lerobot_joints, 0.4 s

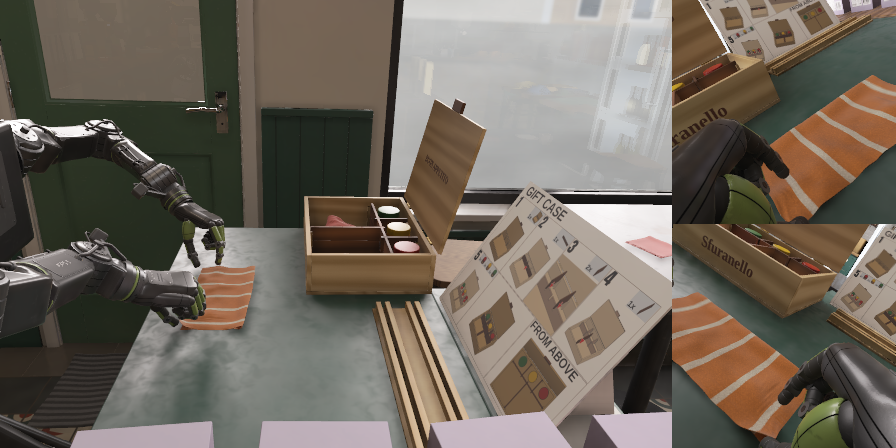R joints 95 40 -116 132 20 -55 106, 423 -27 829, 15 31 -94, 92 30 25, 19, tips 15 23 124, 15 71 126, 6 44 74, -10 41 66, -22 39 59. L joints 49 78 -66 130 48 -32 53, 425 196 829, 14 -37 -92, -92 29 -26, 23, tips 15 -20 124, 15 -74 126, 6 -43 74, -10 -40 66, -21 -39 60. Torso joints 311. Base. Camera 614 -832 1347, 9 92 -38, 100 -8 4
{"right_j1.pos": 95.1, "right_j2.pos": 40.0, "right_j3.pos": -115.5, "right_j4.pos": 131.5, "right_j5.pos": 19.8, "right_j6.pos": -55.1, "right_j7.pos": 106.5, "right_grip.pos": 20, "right_thumb_x.pos": 15.1, "right_thumb_y.pos": 22.9, "right_thumb_z.pos": 124.2, "right_index_x.pos": 15.2, "right_index_y.pos": 70.7, "right_index_z.pos": 125.7, "right_middle_x.pos": 6.4, "right_middle_y.pos": 43.7, "right_middle_z.pos": 74.0, "right_ring_x.pos": -9.6, "right_ring_y.pos": 40.6, "right_ring_z.pos": 66.0, "right_little_x.pos": -21.5, "right_little_y.pos": 39.1, "right_little_z.pos": 59.4, "left_j1.pos": 49.4, "left_j2.pos": 77.8, "left_j3.pos": -66.4, "left_j4.pos": 129.8, "left_j5.pos": 47.7, "left_j6.pos": -31.6, "left_j7.pos": 53.3, "left_grip.pos": 24, "left_thumb_x.pos": 15.0, "left_thumb_y.pos": -20.0, "left_thumb_z.pos": 124.3, "left_index_x.pos": 15.2, "left_index_y.pos": -73.5, "left_index_z.pos": 125.6, "left_middle_x.pos": 6.5, "left_middle_y.pos": -43.3, "left_middle_z.pos": 73.9, "left_ring_x.pos": -10.2, "left_ring_y.pos": -40.0, "left_ring_z.pos": 65.8, "left_little_x.pos": -21.2, "left_little_y.pos": -39.0, "left_little_z.pos": 59.6, "t1.pos": 311.1, "forward.pos": 0.0, "left.pos": 0.0, "turn_left.pos": 0.0}

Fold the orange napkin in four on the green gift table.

{"right_j1.pos": 102.0, "right_j2.pos": 41.1, "right_j3.pos": -114.7, "right_j4.pos": 133.2, "right_j5.pos": 27.6, "right_j6.pos": -54.1, "right_j7.pos": 104.6, "right_grip.pos": 20, "right_thumb_x.pos": 14.9, "right_thumb_y.pos": 22.3, "right_thumb_z.pos": 124.1, "right_index_x.pos": 15.1, "right_index_y.pos": 70.3, "right_index_z.pos": 125.7, "right_middle_x.pos": 6.3, "right_middle_y.pos": 43.8, "right_middle_z.pos": 74.2, "right_ring_x.pos": -9.7, "right_ring_y.pos": 40.4, "right_ring_z.pos": 66.1, "right_little_x.pos": -20.9, "right_little_y.pos": 39.2, "right_little_z.pos": 59.1, "left_j1.pos": 54.8, "left_j2.pos": 77.9, "left_j3.pos": -64.5, "left_j4.pos": 130.4, "left_j5.pos": 57.9, "left_j6.pos": -36.1, "left_j7.pos": 47.5, "left_grip.pos": 62, "left_thumb_x.pos": 15.0, "left_thumb_y.pos": 4.0, "left_thumb_z.pos": 124.3, "left_index_x.pos": 15.2, "left_index_y.pos": -97.5, "left_index_z.pos": 125.6, "left_middle_x.pos": 6.4, "left_middle_y.pos": -43.4, "left_middle_z.pos": 74.0, "left_ring_x.pos": -10.3, "left_ring_y.pos": -40.0, "left_ring_z.pos": 65.7, "left_little_x.pos": -20.9, "left_little_y.pos": -39.0, "left_little_z.pos": 59.7, "t1.pos": 308.6, "forward.pos": 0.0, "left.pos": 0.0, "turn_left.pos": 0.0}
